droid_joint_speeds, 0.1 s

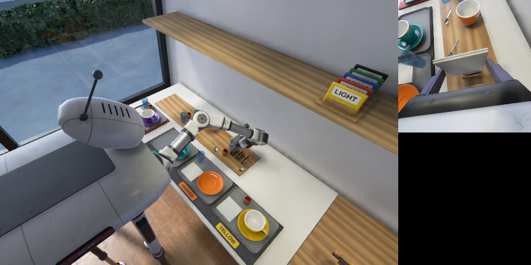R joints -17 108 120 74 92 101 40, 837 0 144, 0 70 -72, 100 0 0, 95. Torso joints 633. Base. Camera 88 -490 1123, 46 52 -72, 76 -65 1

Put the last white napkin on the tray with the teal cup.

[-0.88, 0.23, -0.48, 0.81, -0.36, -0.43, 0.02, 0.16, 0.000, 0.000, 0.000, 0.00]
